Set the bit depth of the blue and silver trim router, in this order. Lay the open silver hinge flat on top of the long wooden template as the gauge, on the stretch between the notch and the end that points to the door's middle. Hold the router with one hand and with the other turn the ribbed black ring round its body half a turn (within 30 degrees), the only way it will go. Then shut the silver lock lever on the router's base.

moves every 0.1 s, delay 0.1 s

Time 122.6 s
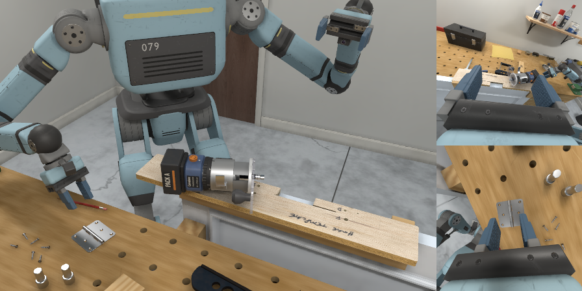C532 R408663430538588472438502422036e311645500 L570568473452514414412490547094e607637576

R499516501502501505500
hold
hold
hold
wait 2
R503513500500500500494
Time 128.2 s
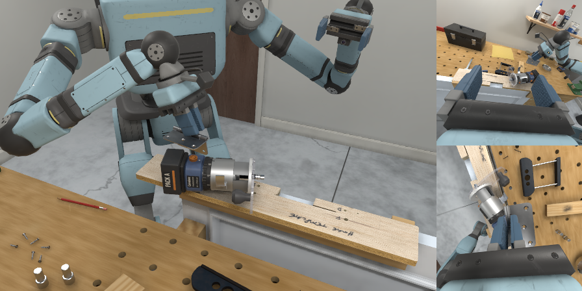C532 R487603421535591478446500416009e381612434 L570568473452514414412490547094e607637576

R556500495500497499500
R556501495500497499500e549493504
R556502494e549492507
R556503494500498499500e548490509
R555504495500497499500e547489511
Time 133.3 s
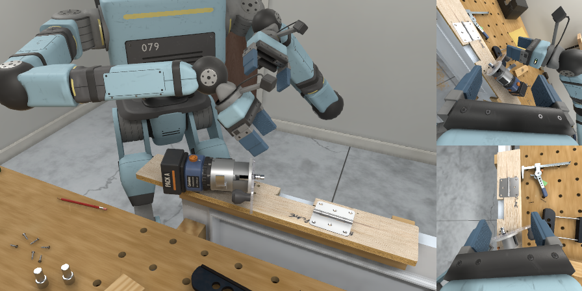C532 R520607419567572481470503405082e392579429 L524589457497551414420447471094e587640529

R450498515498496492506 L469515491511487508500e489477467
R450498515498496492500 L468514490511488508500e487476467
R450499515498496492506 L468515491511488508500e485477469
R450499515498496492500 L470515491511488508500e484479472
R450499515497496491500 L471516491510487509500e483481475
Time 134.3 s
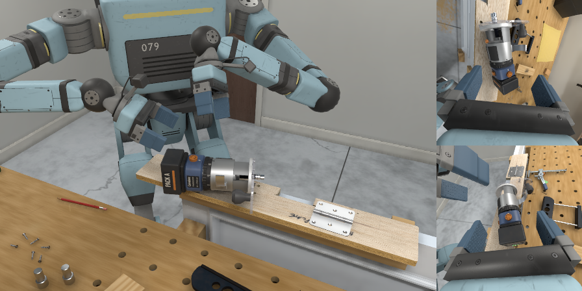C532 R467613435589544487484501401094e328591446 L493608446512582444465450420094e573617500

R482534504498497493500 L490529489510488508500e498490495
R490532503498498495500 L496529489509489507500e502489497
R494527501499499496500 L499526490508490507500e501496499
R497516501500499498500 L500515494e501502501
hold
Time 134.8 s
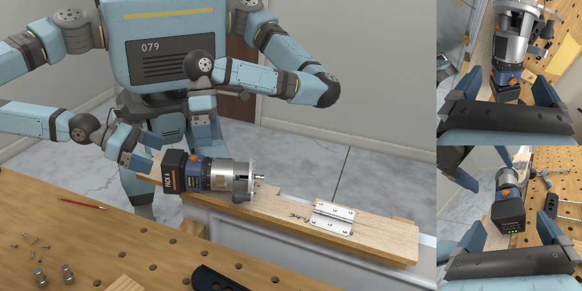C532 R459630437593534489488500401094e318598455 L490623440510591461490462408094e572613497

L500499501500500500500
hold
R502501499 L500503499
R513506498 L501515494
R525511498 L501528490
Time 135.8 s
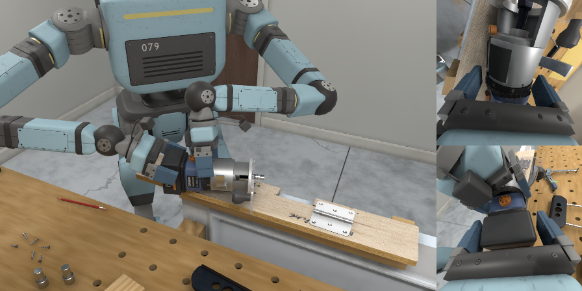C532 R475636435593534489489500401094e332611449 L491641433510591461490462408094e571620500

hold
hold
R500500500500500500464 L500499500500500500478
hold
hold
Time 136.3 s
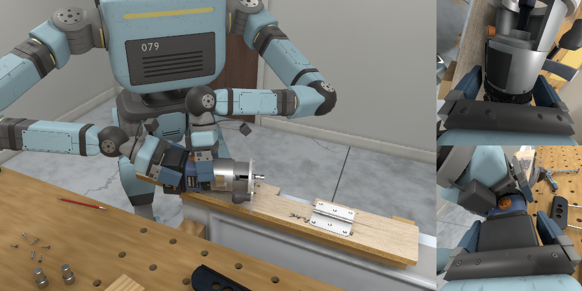C532 R475637435593534489489500401084e333612449 L491641433510591461490462408094e571620500

hold
hold
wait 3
L500501501508500499500
L500501501517500498500
L500501501520500498500e488488487
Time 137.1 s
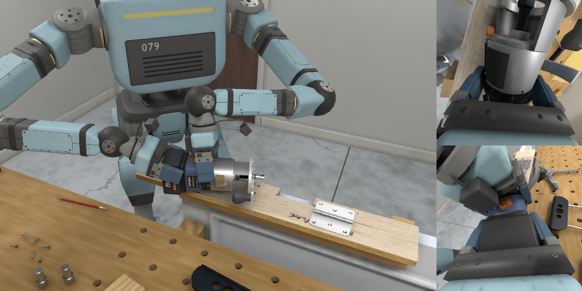C532 R476637435593534490489500401072e333612449 L491641433511594469489470405085e570620499

L500501502519500498500e492477485
L500501502519500498500e494470485
L500501502519500497500e492468485
L500501502519500497500e489469485
L500501502519500497500e487470486
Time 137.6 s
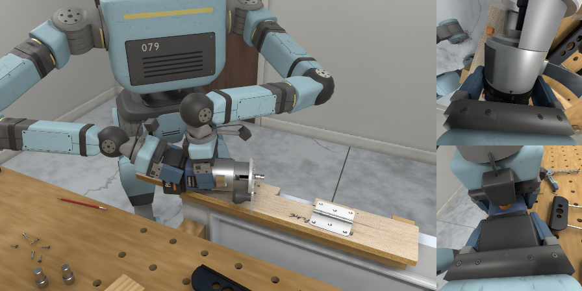C532 R476637435593534490489500401072e333612449 L491641434514599505489507401085e565607492

L500501502519500497500e485472487
L500501502518500497500e484474488
L500501501513500498500e488482492
L500501501508500499510
Le495495497
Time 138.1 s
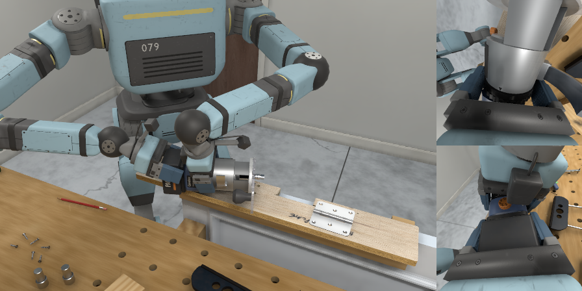C532 R475637435593534490489500401072e333612449 L491641434517592535490537407085e558594485

hold
hold
L500500500498500500500
L500500499492500500500e510486503
L500500499485500501500e515481504
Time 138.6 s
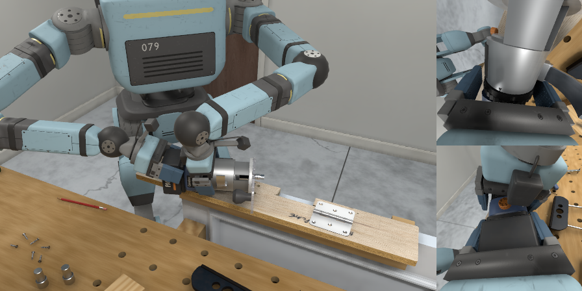C532 R475637435593534490489500401072e333611449 L491642434517593531490533406094e558590485

L501500499481500502500
L501500499480500503500
L500500499481500503500
L499500499481500502500e516502508
L500500499481500502500
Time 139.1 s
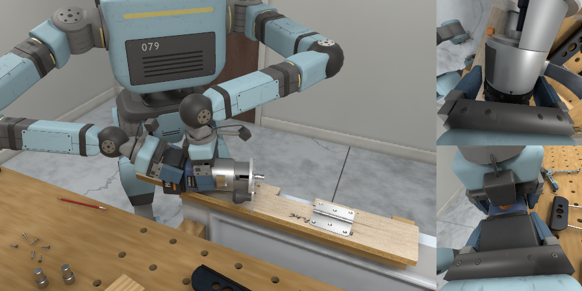C532 R475637435593534490489500401072e333611449 L491642434514599499489501401094e567586488

L501500498481500503500
L500500498481500502500
L499500499482500502500
L500500500487500502500
L500500500492500501500
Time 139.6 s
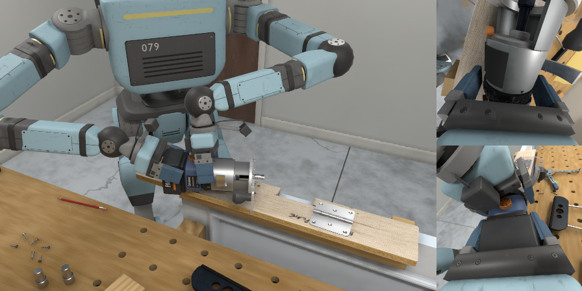C532 R475637435593534490489500401072e333611448 L491641433510593465490466406094e575587493

hold
hold
hold
L501500500500500500478
hold
hold
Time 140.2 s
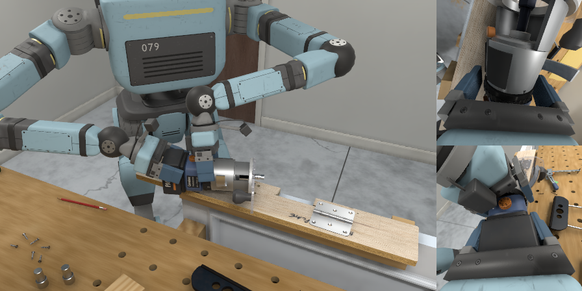C532 R475637435593534490489500401072e333611448 L491641433510591461490462408091e576588494

hold
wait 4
L500501501509500499500
L500501501517500498500
L500501501519500498500
L500501501519500498500
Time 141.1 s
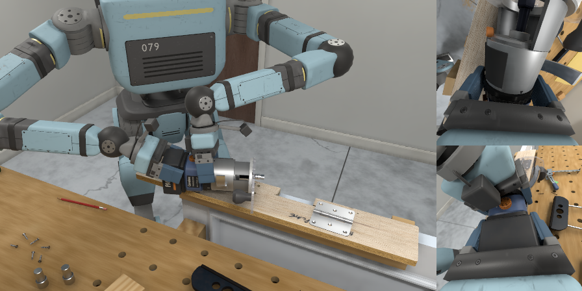C532 R475637435593534490489500401072e333611448 L491641433511596473490474404085e574587493

L500501501519500497500
L500501501519500497500
L500501501519500497500
L500501501519500497500
L500501502519500497500e480500491
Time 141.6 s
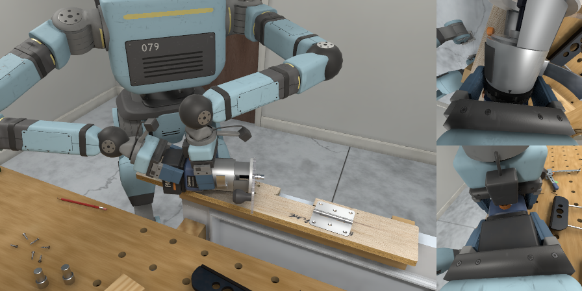C532 R475637435593534490489500401072e333612449 L491641434514599509489511401085e565588488

L500501502518500498500e479490490
L500500501513500498500e486486494
L500501501507500499510
L500501501503500499500e494495497
Le498495499
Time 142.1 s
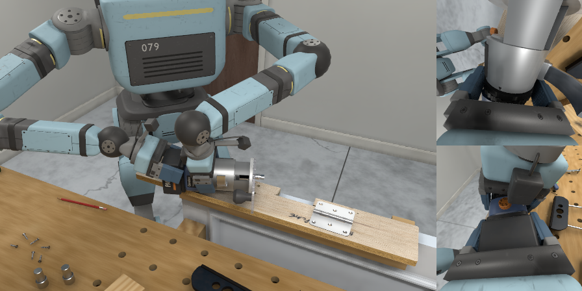C532 R475637435593534490489500401072e333612449 L491641434517592536490538408085e557585484

hold
L501500500498500500500
L501500499492500501500
L500500499485500502500
L500500499481500502500
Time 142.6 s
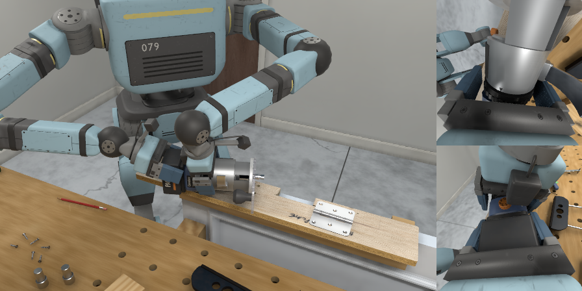C532 R475637435593534490489500401072e333611449 L491642434517593531490533406094e558583484

L500500499480500502500
L500500498481500502500
L500500498481500502500
L500500499481500502500
L500500499481500503500
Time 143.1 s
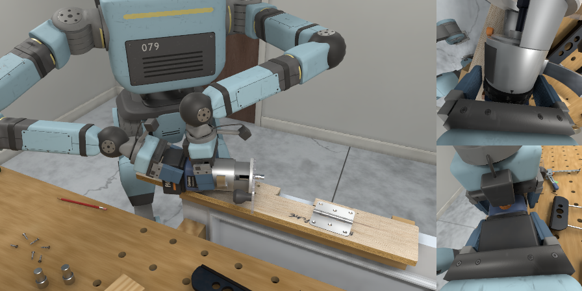C532 R475637435593534490489500401072e333611449 L491642433514599495489497401094e568579489

L500500499481500503500
L500500499482500502500
L500500500487500501500
L500500500493500501500
hold
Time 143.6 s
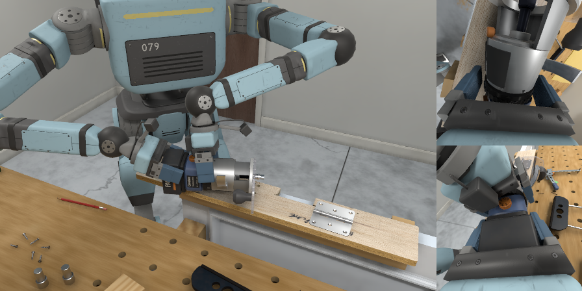C532 R475637435593534490489500401072e333611449 L491641433510592462490463407094e575579493

L500501499499500500500
L500500499499500500478
L500500500500500500500
hold
hold
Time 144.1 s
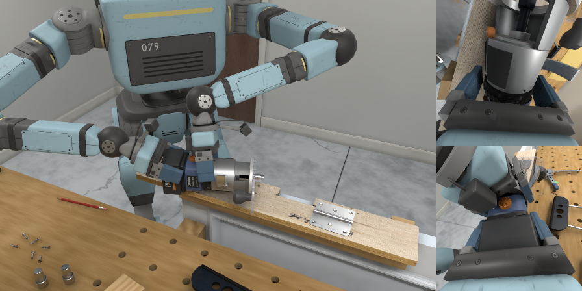C532 R475637435593534490489500401072e333611449 L491641433510591461490462408085e575579493

hold
hold
L500501501508500499500
L500501501517500498500
L500501501520500497500
L500501501519500498500
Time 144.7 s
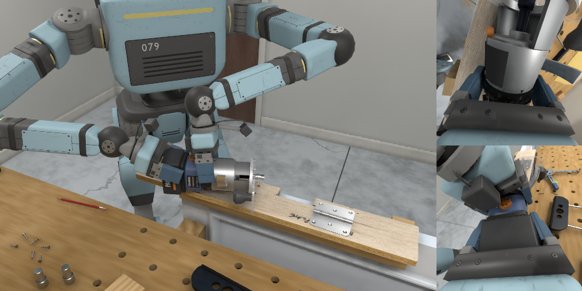C532 R475637435593534490489500401072e333611449 L491641433511596473490474404085e573579492

L500501501518500498500
L501501501519500497500
L501501501519500497500
L501501501519500497500
L501501501519500497500
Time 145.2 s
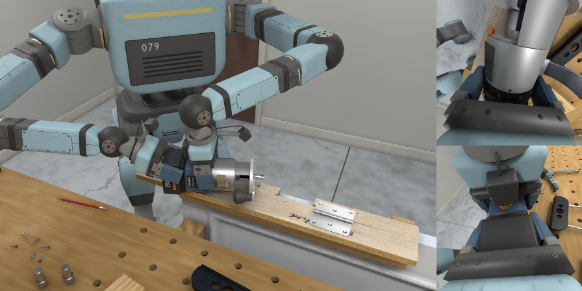C532 R475637435593534490489500401072e333612449 L491641434515599509489511401085e565581487

L501500501518500497500
L501500501513500498500
L501500501507500499510
hold
hold
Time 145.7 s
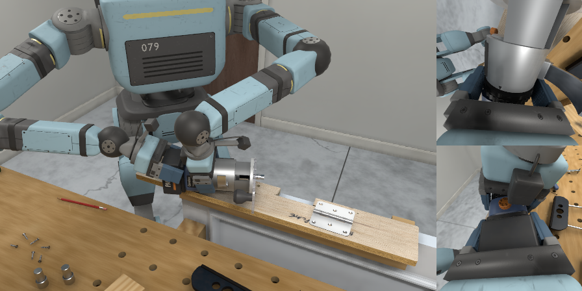C532 R476637435593534490489500401072e333612449 L491641434517592536490538408085e557583484

hold
L500501499499500500500
L500501499492500501500
L500500499485500502500
L500500499481500502500
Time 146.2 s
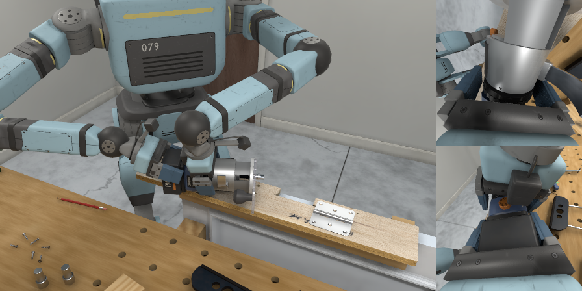C532 R475637435593534490489500401072e333611449 L491642434517593531490533406094e558583484

L500500499480500502500
L500500499481500502500
L500500499481500502500
L500500499481500502500
L500500499481500503500
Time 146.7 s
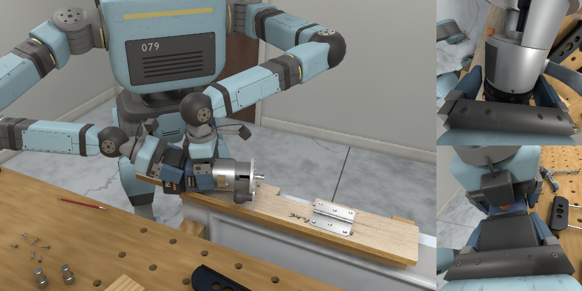C532 R475637435593534490489500401072e333611449 L491642434514599495489497401094e568579489

L499500499481500503500
L500500499482500502500
L500500499487500501500
L500500499493500501500e503497502
hold
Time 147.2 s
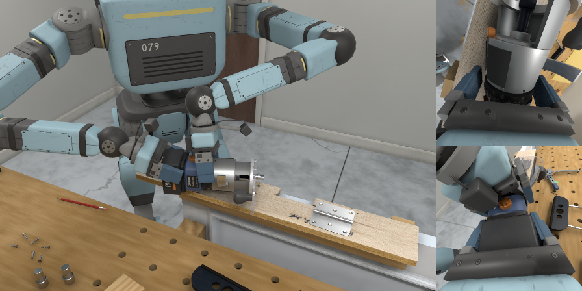C532 R475637435593534490489500401072e333611449 L491641433510593463490464407094e575579493

L500500500499500500500
hold
L500500500500500500478
hold
hold
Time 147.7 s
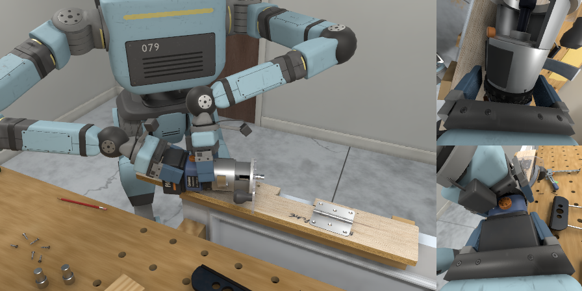C532 R475637435593534490489500401072e333612448 L491641433510591461490462408086e575578493

hold
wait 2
L500501501508500499500
L501501501517500498500
L501501501520500498500
L501501501519500498500
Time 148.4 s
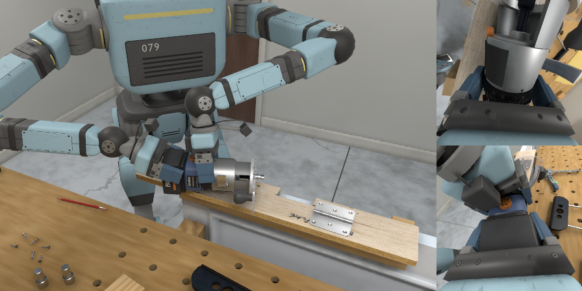C532 R475637435593534490489500401072e333612449 L491641433511597476489477403085e572578491

L501501501519500497500
L501501501519500497500
L501501501519500497500
L501501501519500497500
L501501501519500497500
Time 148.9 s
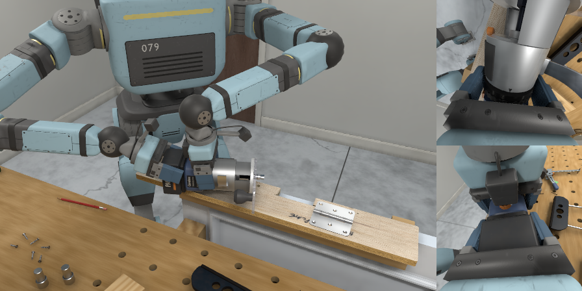C532 R476637435593534490489500401072e333612449 L491641434514599509489511401085e565580487

L501500501518500497500
L501500501513500498500
L501501501507500499510
hold
hold
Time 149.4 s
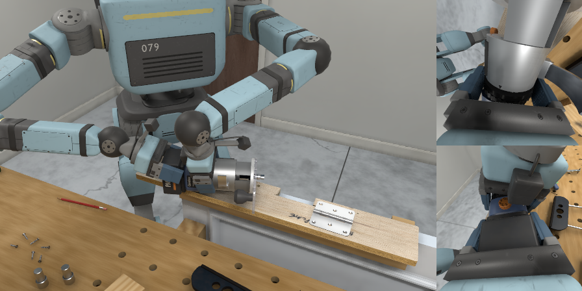C532 R476637435593534490489500401072e333612449 L491641434517592536490538408085e556583484

hold
hold
hold
L497487495e494487497
L495475489e487472495
L495470483497500501500e489471497
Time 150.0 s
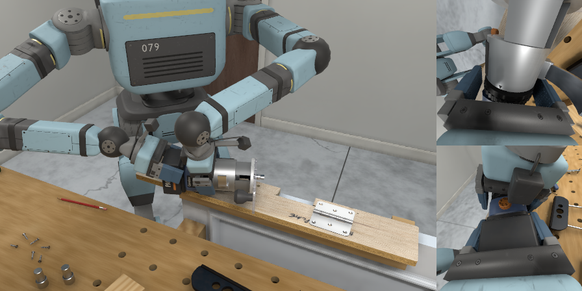C532 R476637435593534490489500401072e333612449 L491640434518592536490538408094e556581483

L499473481494499503500e498484500
L508482480492498505500e508492503
L517494481491499506500e516496506
L523499488493499504500
L525499496
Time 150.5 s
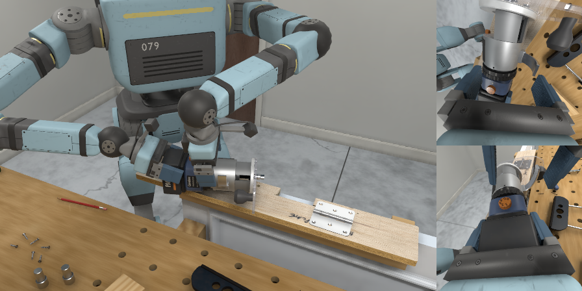C532 R476637435593534490489500401072e333611449 L495628423510596525489526404094e559572485

L516498507
L506496515
L502494520
L502493521
L503497521
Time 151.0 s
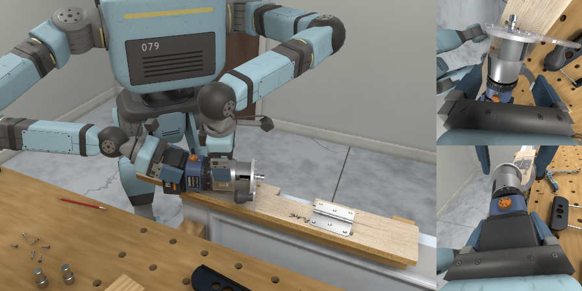C532 R476637435593534490489500401072e333611449 L501626428510597523490524403094e566570488

L503501520
L502504516
L501505512
L500504506
hold
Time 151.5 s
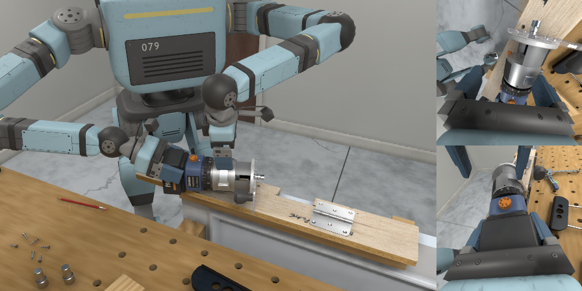C532 R476637435593534490489500401072e333611449 L502627438510597523490524403094e572569492

L500501500
hold
R500499499500500500522
hold
hold
R500500500
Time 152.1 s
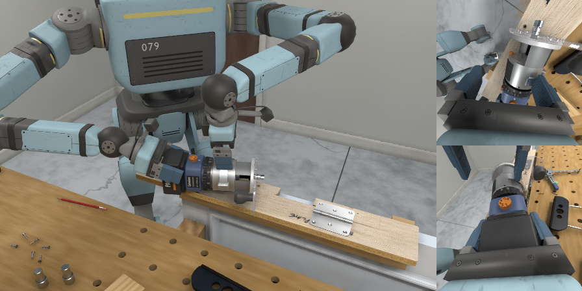C532 R476636435593534490489500401080e333611448 L502627438510597523490524403094e573569492

R498500501 L501498501
R489495502 L501484502499500500500
R479489502 L501468503497500500500
R471485504 L501462509492500500500
R467482505 L501465515487500500500
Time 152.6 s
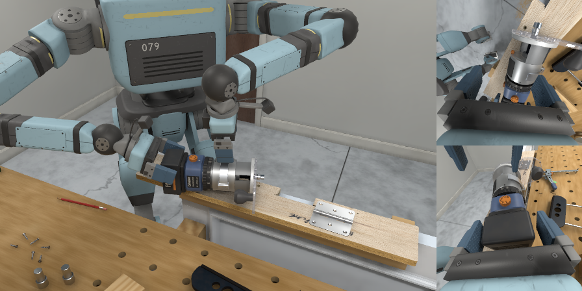C532 R471634435593534490489500401094e328607450 L502620439510597521490522403094e574566493

R466481504 L503473518485500500500
R467482504e471466517 L503481519484500500500
R470484503e475468517 L503486519484500499500
R473486503e477474518 L503487519485500499500
R476487503e480483519 L503488518485500500500
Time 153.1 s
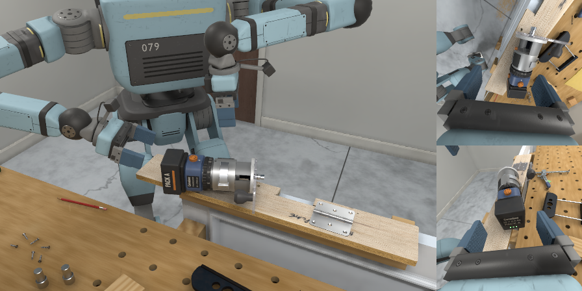C532 R453624438593534490489500401094e312591459 L503606448510599493490494401094e584555503

R480489503 L503490517485500500500
R488494502 L502494510491500500500
L500498503
R500501499500500500500
hold
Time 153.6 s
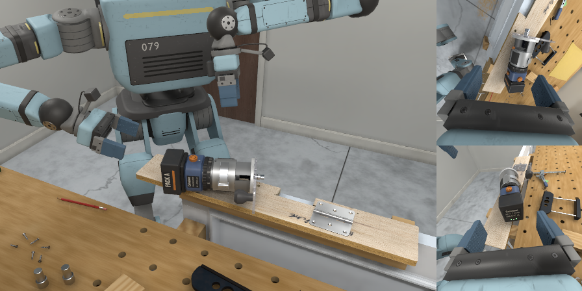C532 R444620439593534490489500401094e305586467 L504602455511596473490474404094e590551509

hold
hold
hold
hold
hold
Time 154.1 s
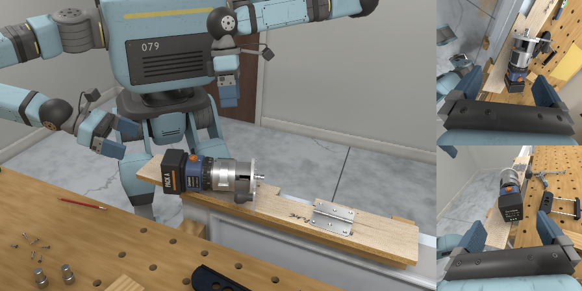C532 R444620439593534490489500401094e305586467 L504602455511596473490474404094e590551509

hold
hold
hold
hold
hold
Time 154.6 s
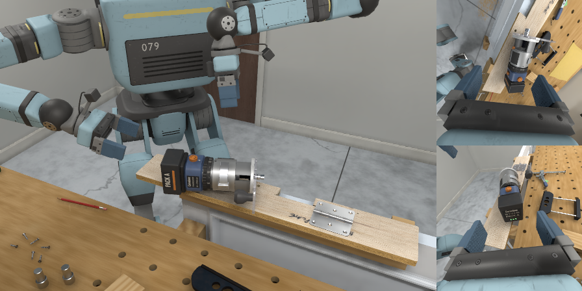C532 R444620439593534490489500401094e305586467 L504602455511596473490474404094e590551509

hold
hold
hold
hold
hold
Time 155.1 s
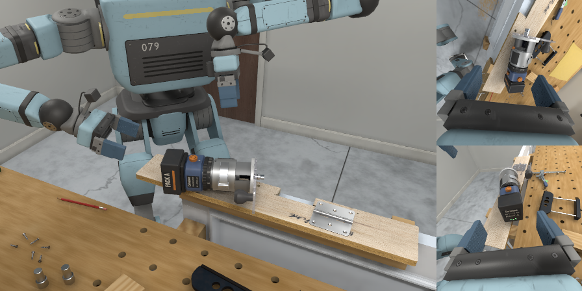C532 R444620439593534490489500401094e305586467 L504602455511596473490474404094e590551509

done
